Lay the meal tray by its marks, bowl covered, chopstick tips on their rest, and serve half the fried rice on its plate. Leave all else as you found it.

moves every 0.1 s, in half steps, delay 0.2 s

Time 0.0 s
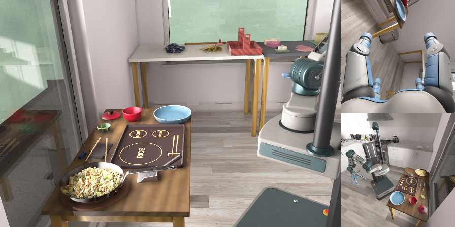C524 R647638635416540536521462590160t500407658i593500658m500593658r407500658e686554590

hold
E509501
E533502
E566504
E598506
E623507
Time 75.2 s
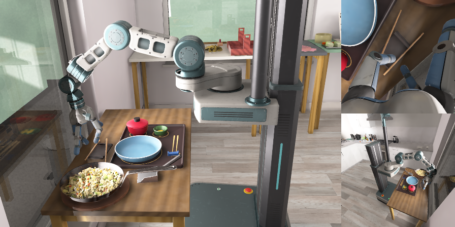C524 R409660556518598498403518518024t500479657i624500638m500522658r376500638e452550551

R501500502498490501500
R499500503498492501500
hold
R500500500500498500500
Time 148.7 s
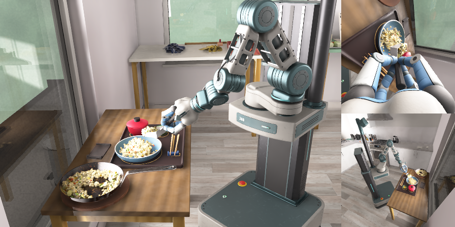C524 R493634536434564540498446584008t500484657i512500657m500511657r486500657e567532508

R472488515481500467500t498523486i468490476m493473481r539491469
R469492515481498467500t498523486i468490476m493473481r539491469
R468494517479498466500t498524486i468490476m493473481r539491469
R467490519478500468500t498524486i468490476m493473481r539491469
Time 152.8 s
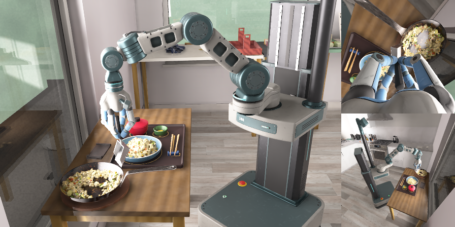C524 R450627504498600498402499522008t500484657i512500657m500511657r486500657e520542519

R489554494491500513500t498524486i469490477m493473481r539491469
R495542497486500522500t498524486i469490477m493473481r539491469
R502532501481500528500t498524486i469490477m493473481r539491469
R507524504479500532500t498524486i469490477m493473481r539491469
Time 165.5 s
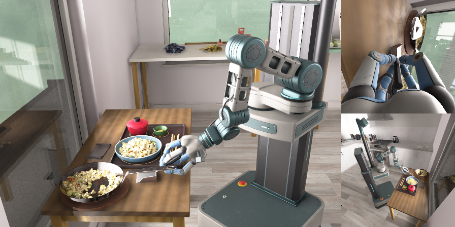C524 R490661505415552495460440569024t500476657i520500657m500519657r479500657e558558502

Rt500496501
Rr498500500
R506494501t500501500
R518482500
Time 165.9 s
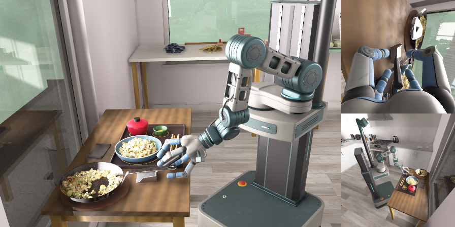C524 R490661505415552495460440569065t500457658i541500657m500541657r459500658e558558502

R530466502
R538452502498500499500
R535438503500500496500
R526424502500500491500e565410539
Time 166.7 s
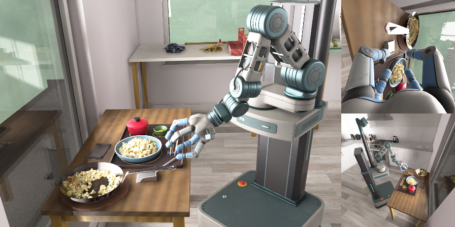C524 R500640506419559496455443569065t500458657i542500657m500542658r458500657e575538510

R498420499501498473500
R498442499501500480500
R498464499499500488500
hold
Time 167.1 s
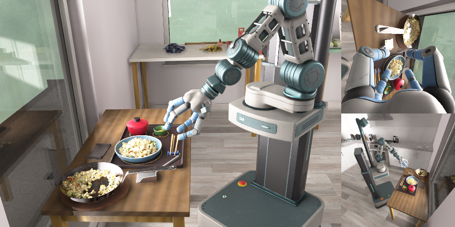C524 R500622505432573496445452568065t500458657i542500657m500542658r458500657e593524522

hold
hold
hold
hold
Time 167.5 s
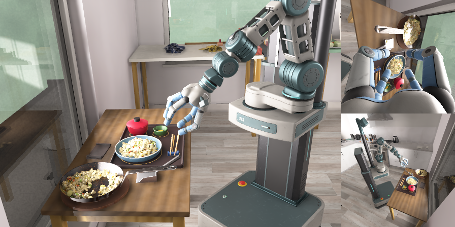C524 R500619505434575495443454568065t500458657i542500657m500542658r458500657e596523523

hold
hold
hold
hold
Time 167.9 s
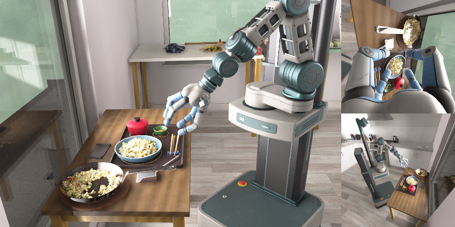C524 R500619505434575495443454568065t500458657i542500657m500542658r458500657e596523523

hold
hold
hold
hold
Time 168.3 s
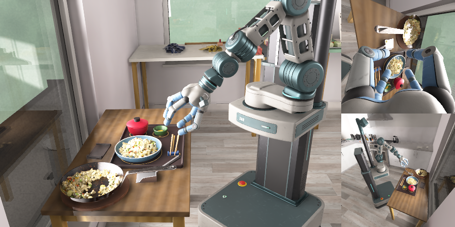C524 R500619505434575495443454568065t500458657i542500657m500542658r458500657e596523523

done
